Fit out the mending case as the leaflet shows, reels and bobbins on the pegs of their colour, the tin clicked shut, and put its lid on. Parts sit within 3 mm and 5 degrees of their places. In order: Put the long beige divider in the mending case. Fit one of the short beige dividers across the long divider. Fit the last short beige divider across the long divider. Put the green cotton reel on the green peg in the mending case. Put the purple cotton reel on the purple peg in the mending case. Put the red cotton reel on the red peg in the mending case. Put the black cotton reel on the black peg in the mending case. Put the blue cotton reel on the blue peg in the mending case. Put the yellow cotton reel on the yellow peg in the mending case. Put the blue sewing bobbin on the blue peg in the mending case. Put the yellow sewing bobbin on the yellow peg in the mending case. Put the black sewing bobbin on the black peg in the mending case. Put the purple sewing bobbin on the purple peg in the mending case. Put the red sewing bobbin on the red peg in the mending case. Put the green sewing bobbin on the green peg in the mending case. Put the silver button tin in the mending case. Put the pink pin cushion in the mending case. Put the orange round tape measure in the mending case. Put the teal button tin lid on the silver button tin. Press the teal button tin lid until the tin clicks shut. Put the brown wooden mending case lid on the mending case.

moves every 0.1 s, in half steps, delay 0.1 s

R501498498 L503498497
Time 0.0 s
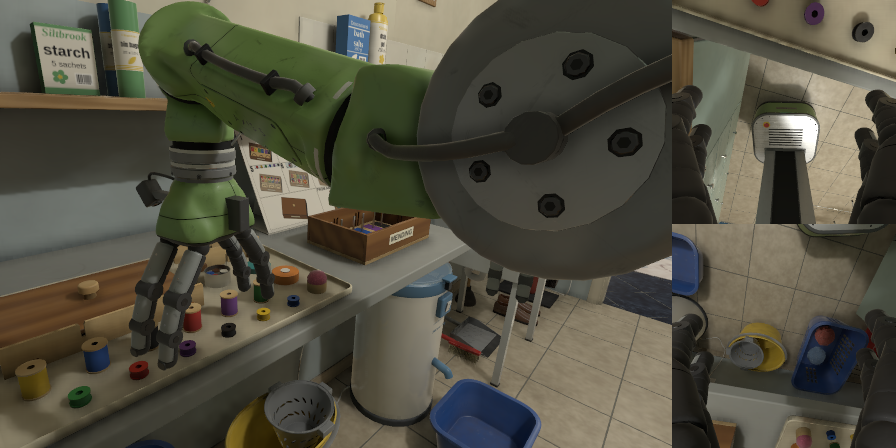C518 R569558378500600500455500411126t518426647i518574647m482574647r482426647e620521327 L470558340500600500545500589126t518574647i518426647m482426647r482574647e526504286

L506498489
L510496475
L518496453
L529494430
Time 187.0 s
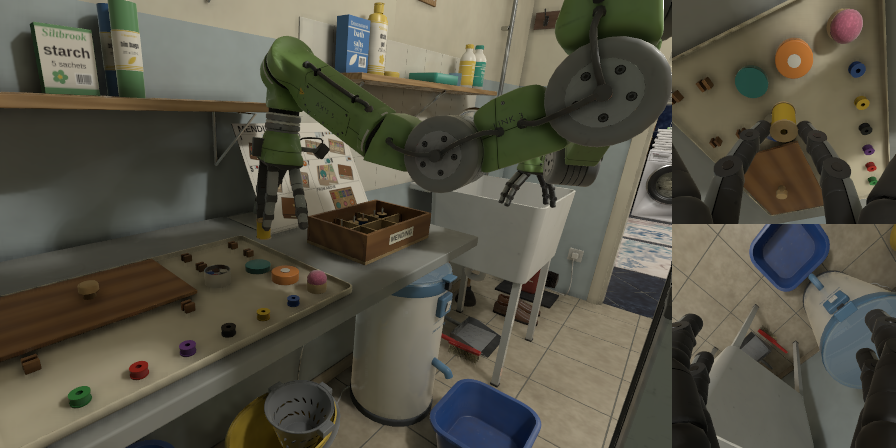C518 R654570539500600500400500492126t518426647i518574647m482574647r482426647e637530468 L477552417491600496541500409126t518603629i518395627m482481655r482520656e540516376

L565498595e507492539
L565500595e504496545
L565500595e503494549
L565498595501498498500
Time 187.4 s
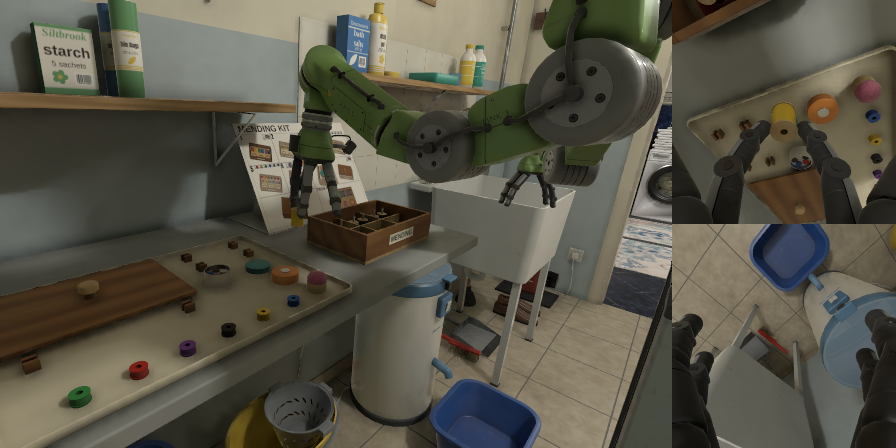C518 R654570539500600500400500492126t518426647i518574647m482574647r482426647e637530468 L490552437491600496542500409126t518603629i518395627m482481655r482520656e542515384

L565498595
L565498595
L563500593
L557504585503500500500
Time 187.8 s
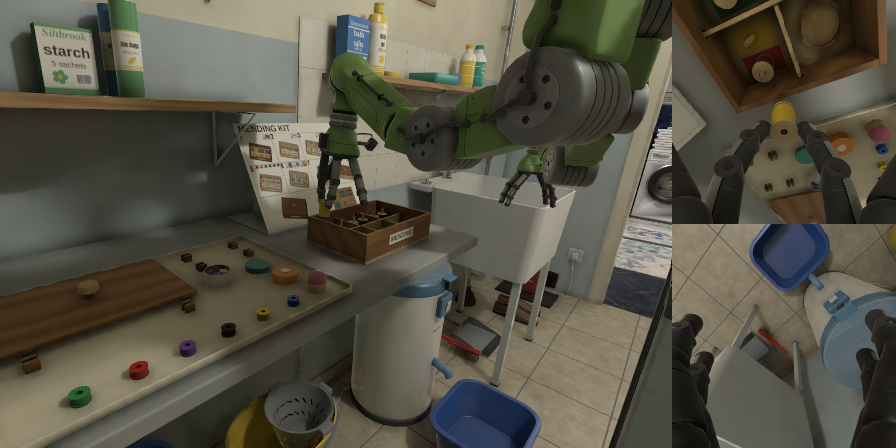C518 R654570539500600500400500492126t518426647i518574647m482574647r482426647e637530468 L503552458492600495543499410126t518603629i518395627m482481655r482520656e543513396

L538518557
L520530527
L506524505
hold
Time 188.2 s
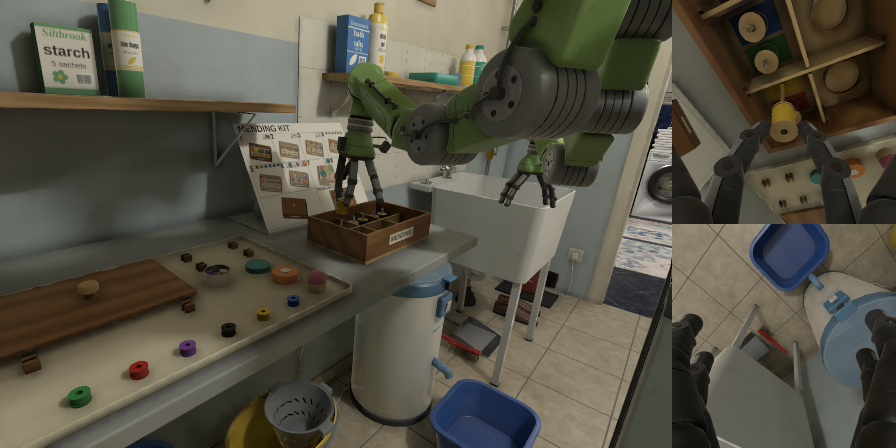C518 R654570539500600500400500492126t518426647i518574647m482574647r482426647e637530467 L512556471492600495543499410126t518603629i518395627m482481655r482520656e545513404

hold
hold
hold
hold
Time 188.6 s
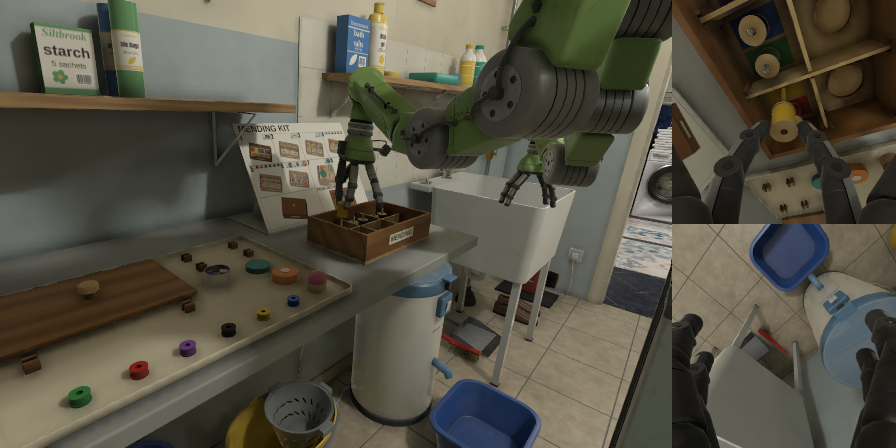C518 R654570539500600500400500492126t518426647i518574647m482574647r482426647e637530468 L512557471492600496543500410126t518603629i518395627m482481655r482520656e545514404

hold
L498500496
hold
hold
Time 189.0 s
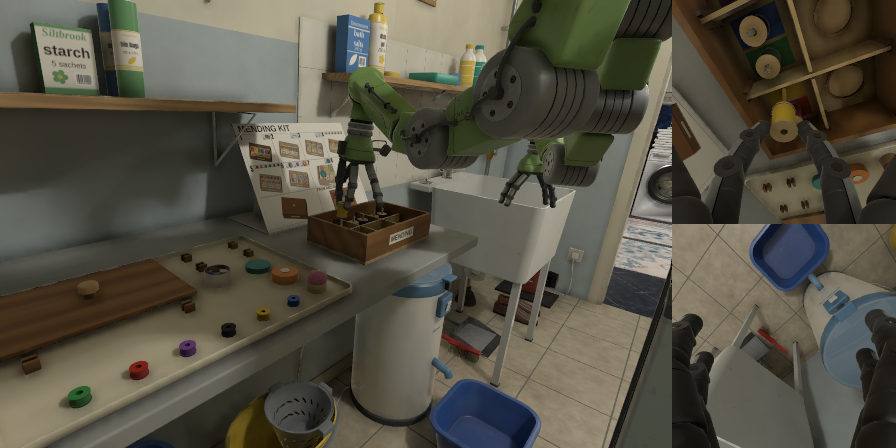C518 R654570539500600500400500492126t518426647i518574647m482574647r482426647e637530468 L512557471492600496543500410126t518603629i518395627m482481655r482520656e545514404

hold
L500502497
L498506496
hold
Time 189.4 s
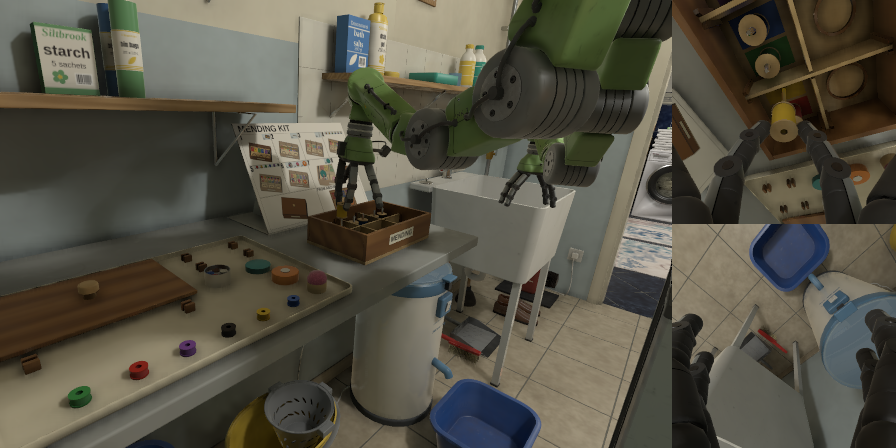C518 R654570539500600500400500492126t518426647i518574647m482574647r482426647e637530468 L512558471492600496543500410126t518603629i518395627m482481655r482520656e545514404

L498502496
L500506497
L500512497
L501518496
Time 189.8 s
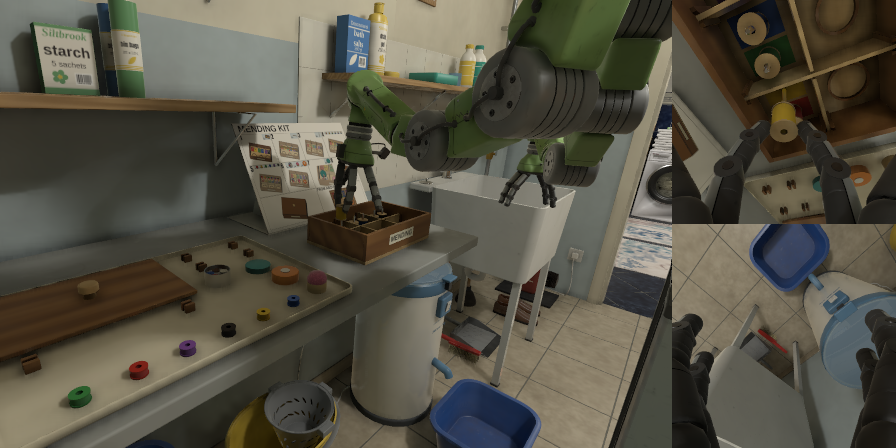C518 R654570539500600500400500492126t518426647i518574647m482574647r482426647e637530468 L511559471492600496543500410126t518603629i518395627m482481655r482520656e545515404

L501524496
L500536497
L501544498
L500542497
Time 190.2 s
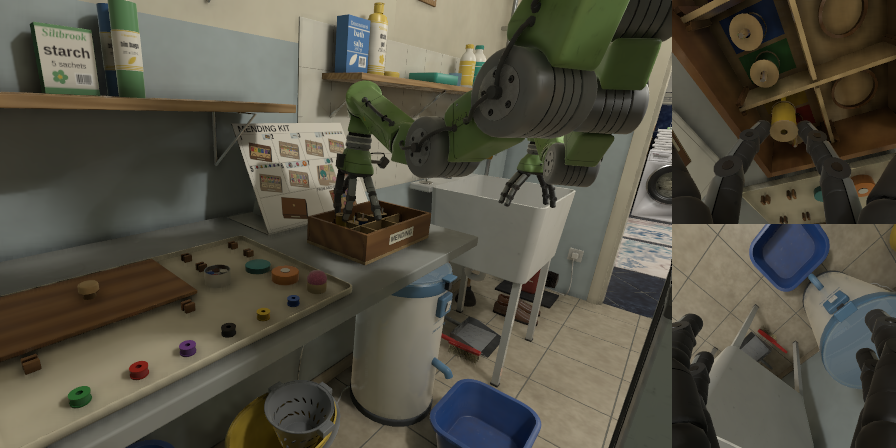C518 R654570539500600500400500492126t518426647i518574647m482574647r482426647e637530468 L511566471492600496543500410126t518603629i518395627m482481655r482520656e545518403

L500532497
L500518497
hold
hold
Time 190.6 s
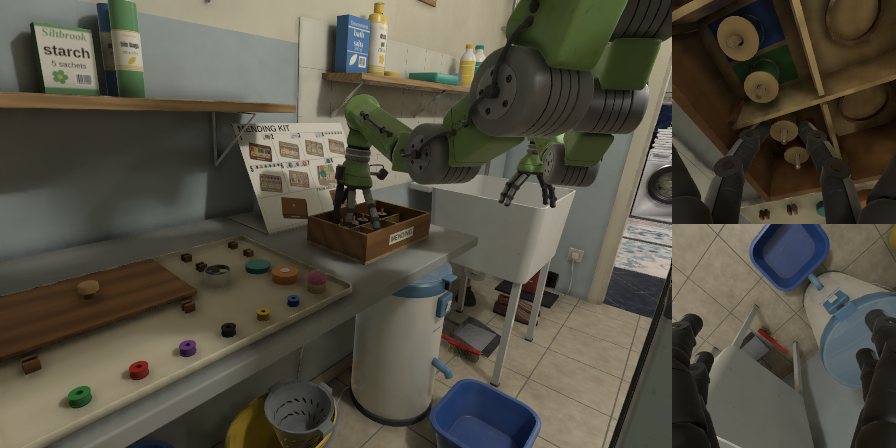C518 R654570539500600500400500492126t518426647i518574647m482574647r482426647e637530468 L511572471492600496543500410126t518603629i518395627m482481655r482520656e545520402

hold
Lm500497500r500503500
Lm500499500r500501500
Lm500499500r500501500
Lm500499500r500501500
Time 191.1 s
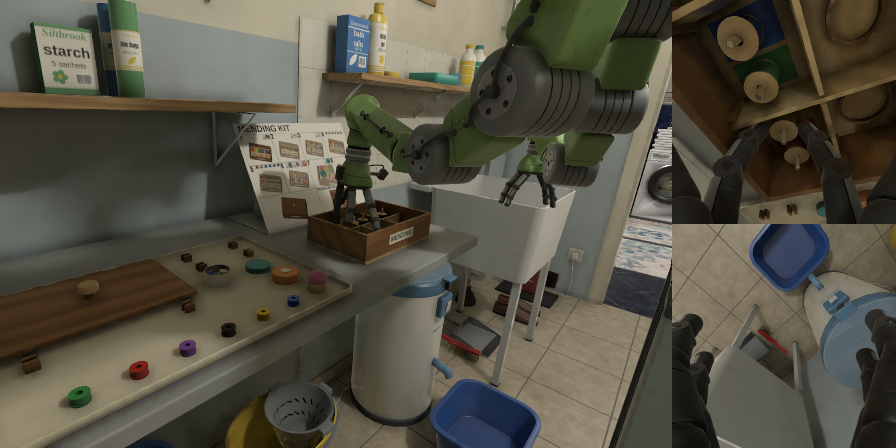C518 R654570539500600500400500492126t518426647i518574647m482574647r482426647e637530468 L511572471492600496543500410126t518603629i518395627m482479655r482521656e545520402

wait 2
Lm500499500r500501500
hold
Lm500499500r500501500
Lm500499500r500501500
hold
Lm500499500r500501500
L500496497
L500484497m500499500r500501500
L501470496
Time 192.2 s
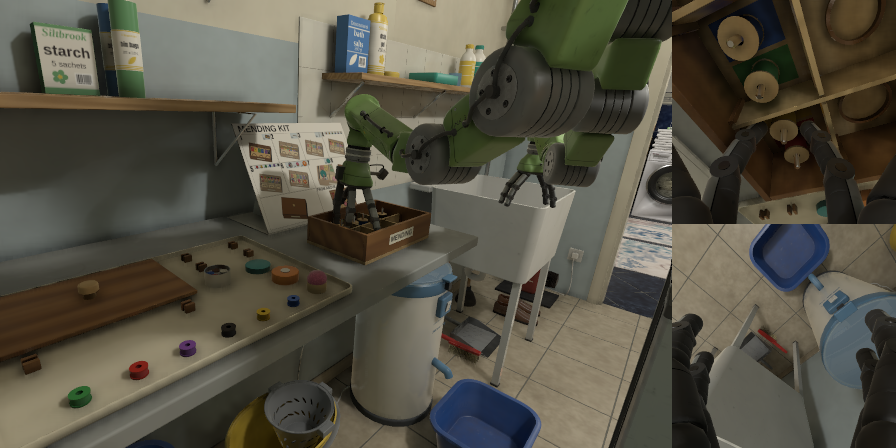C518 R654570539500600500400500492126t518426647i518574647m482574647r482426647e637530468 L511571471492600496543500410126t518603628i518395627m482477655r482524656e545520402

L500450497m500499500r500501500
L500440497
L500442497m500499500r500501500
L500458497
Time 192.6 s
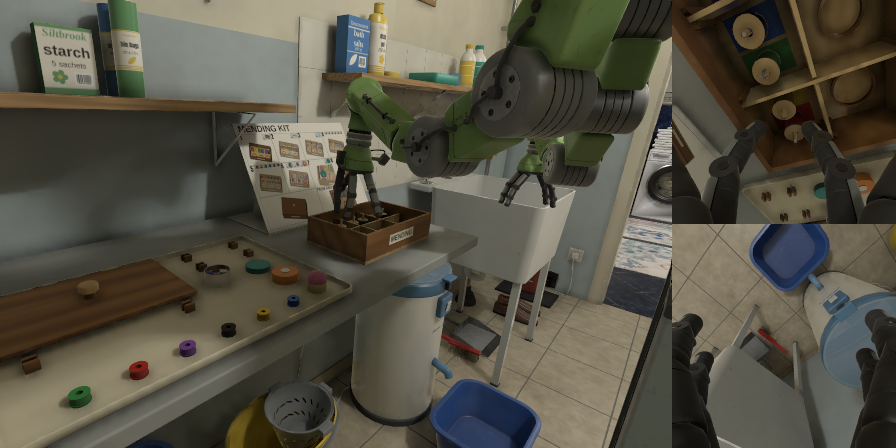C518 R654570539500600500400500492126t518426647i518574647m482574647r482426647e637530468 L511561471491600497543501410126t518603628i518395627m482476655r482525656e545517403

L500478497m500499500r500501500
hold
Lm500499500r500501500
hold
Lm500499500r500501500 B499500500
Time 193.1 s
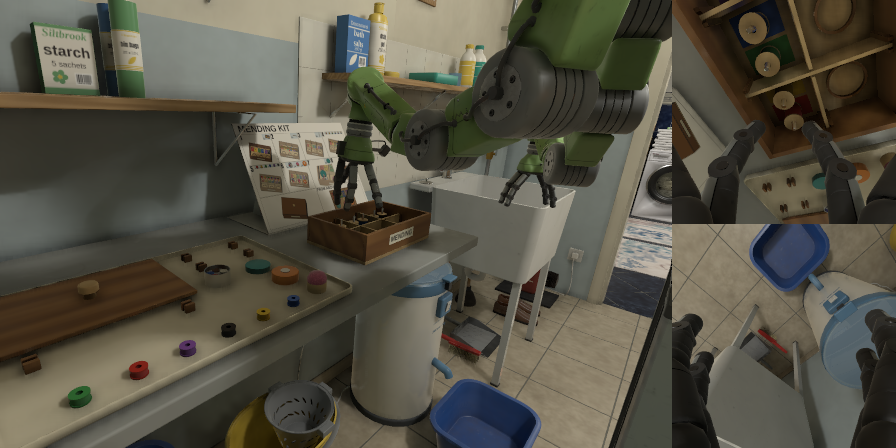C518 R654570539500600500400500492126t518426647i518574647m482574647r482426647e637530468 L511557471492600496543500410126t518603628i518395627m482475655r482526656e544515404

B491498500
Lm500499500r500501500 B479495500
B472493500
Lm500499500r500501500 B475494500
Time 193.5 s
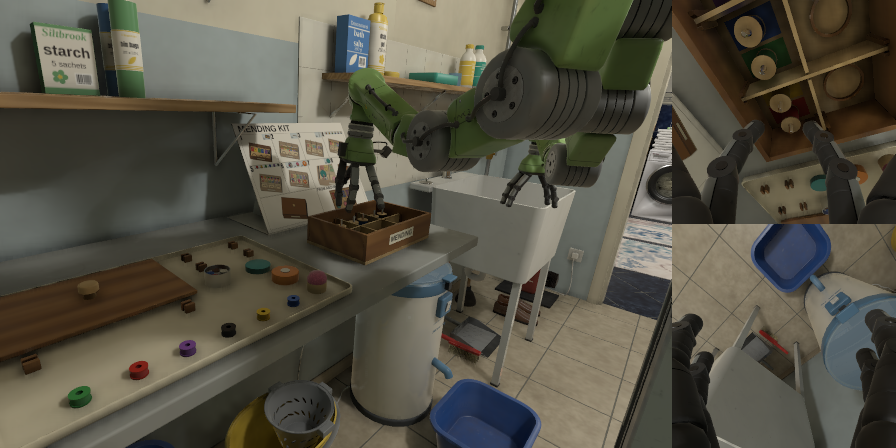C518 R656570538500600499400500492126t518426647i518574647m482574647r482426647e641530466 L513558470492600496543499410126t518603628i518395627m482474655r482527656e548515402

L508492494t500501499
Lm500499500r500501500
hold
Lm500499500r500501500
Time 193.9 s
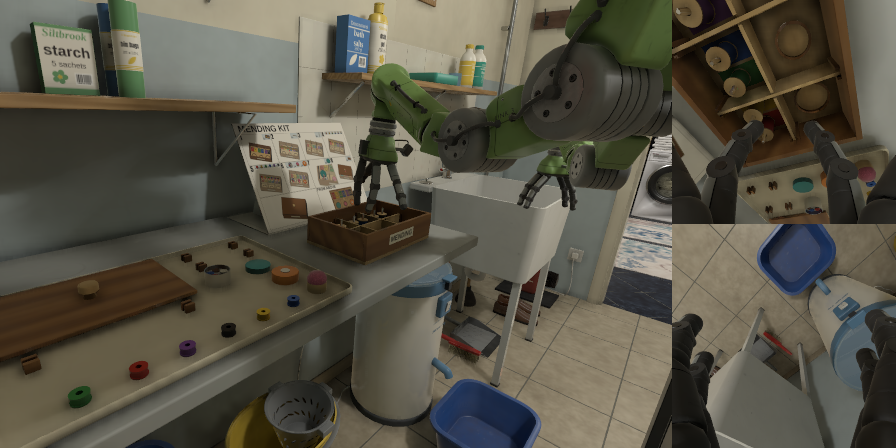C518 R666569533499600500400499492126t518426647i518574647m482574647r482426647e647530462 L523556465491600497543501410126t518604628i518395627m482473655r482528656e554515399

hold
Lm500499500r500501500
hold
Lm500499500r500501500
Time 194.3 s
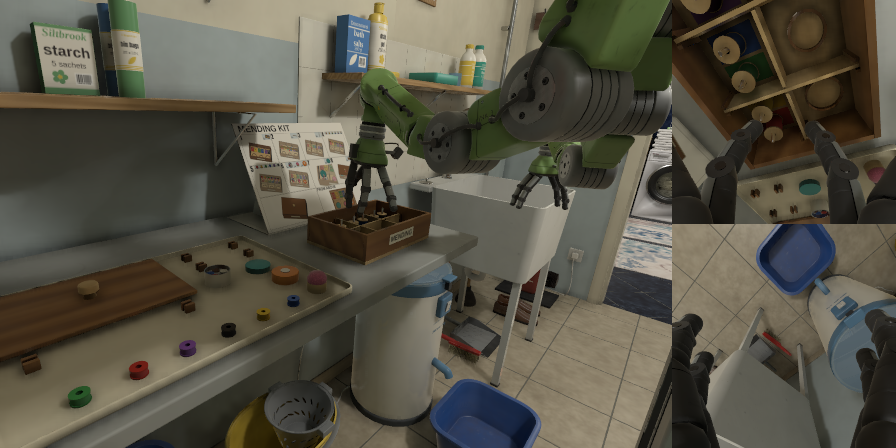C518 R662570535500600499400500492126t518426647i518574647m482574647r482426647e646530463 L519558467492600496543500410126t518604628i518395627m482472655r482528656e553515399

hold
Lm500499500r500501500
Lt500499501
L495500488501502498500
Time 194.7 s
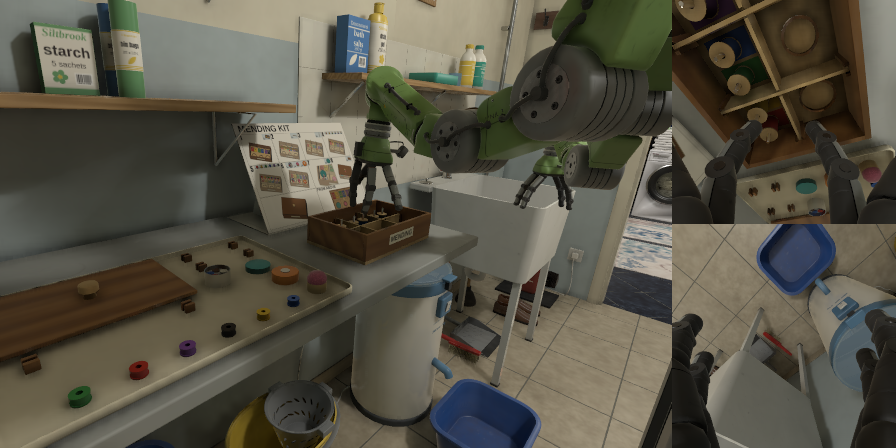C518 R664570534500600500400500492126t518426647i518574647m482574647r482426647e646530463 L521557466492600496543500410126t518604627i518395627m482472655r482529656e553515399

L493496468501506498500m500499500r500501500
R505496494 L483496442500512497500
L472498420501518496500t500501499
L461500406501520493500m500499500
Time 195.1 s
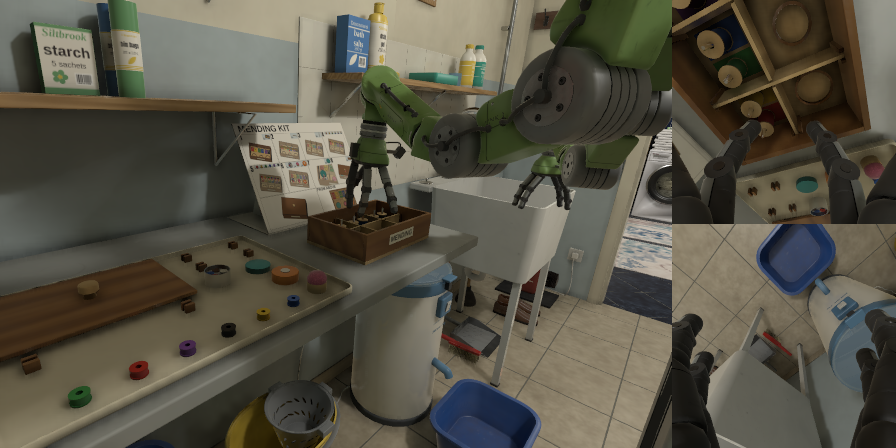C518 R663570534500600500400500492126t518426647i518574647m482574647r482426647e646530463 L518557461493600497539500408126t518603628i518395627m482471655r482530656e553516395

L456502399499522492500r500501500
L456502396499524492500
Re500502503 L457502395499524492500e504490439
L459500396499522492500m500499500e506484443
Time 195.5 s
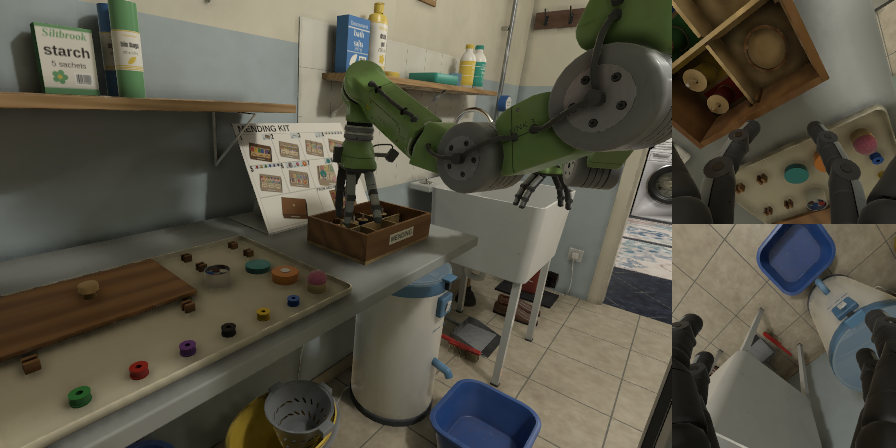C518 R663569534500600500400500492126t518426647i518574647m482574647r482426647e647530463 L511557441498600499524500403126t518604627i518395627m482470655r482531656e553518381

Re500500500 L459500396498522493500r500501500e505482450
Re500502500 L459500396499524494500e506484455
L457502395501524493500
L456504396499524492500m500499500
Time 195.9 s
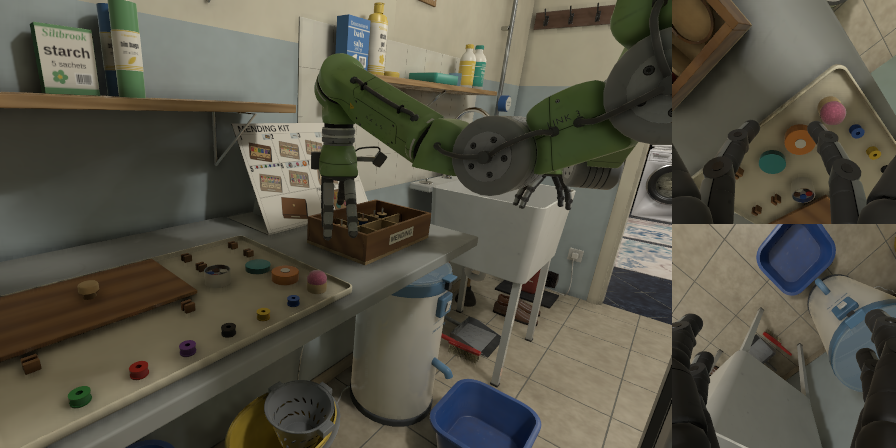C518 R663570534500600500400500492126t518426647i518574647m482574647r482426647e647530463 L502557420503600500507500400126t518604627i518395627m482469655r482531656e555515369

L456508396498522493500r500501500
L459522402498518496500
L464540411498514496500
L475550433498510496500m500499500
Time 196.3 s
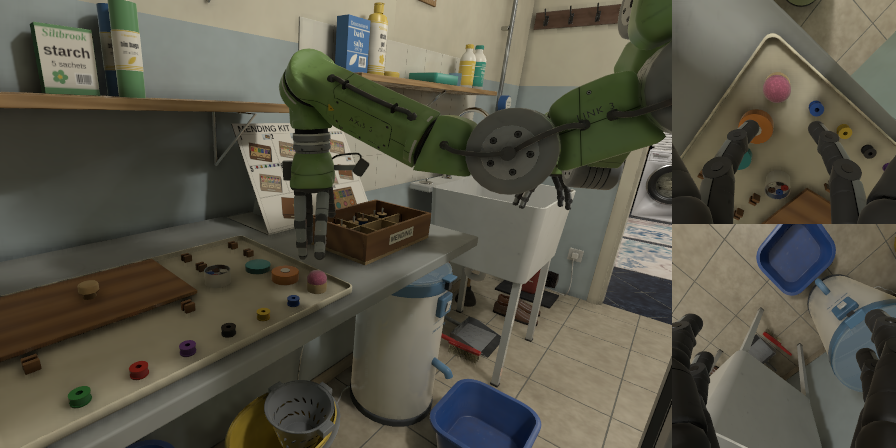C518 R663570534500600500400500492126t518426647i518574647m482574647r482426647e647530463 L494559399507600500492500400126t518604627i518395627m482469655r482532656e555513363

L483546458r500501500
L491530477
L496512489
Lm500499500
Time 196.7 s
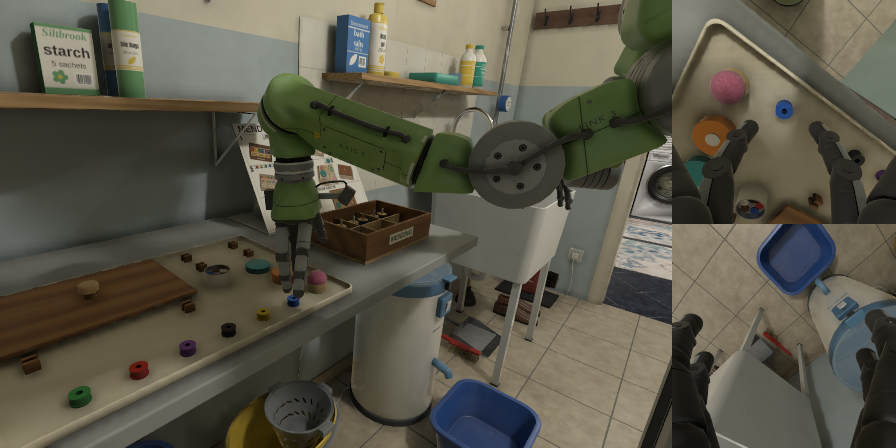C518 R663569534500600500400500492126t518426647i518574647m482574647r482426647e647530463 L490568390510600499487500401126t518604627i518395627m482468655r482532656e555517361

hold
L501500498r500501500
hold
L501504498m500499500
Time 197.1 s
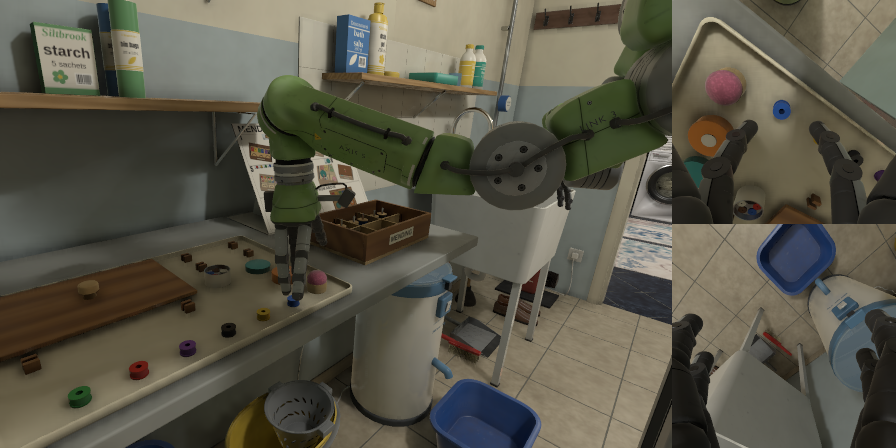C518 R663570534500600500400500492126t518426647i518574647m482574647r482426647e647530463 L490569389509600499487500401126t518604627i518395627m482468655r482533656e555517361

L503520500499500502500r500501500
L504536501
L506542499m500499500
L503536497r500501500
